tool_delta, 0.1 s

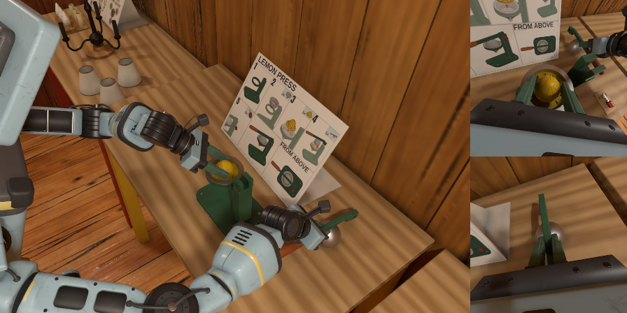R 226 870 572, 62 69 37, 51 0 -86, 14. L -33 774 712, 76 65 -1, 0 -1 -100, 49. Base. Camera 927, 0 72 69, 100 0 0

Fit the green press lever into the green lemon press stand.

R500500500500500500486 L498500502500500500490 B500500500
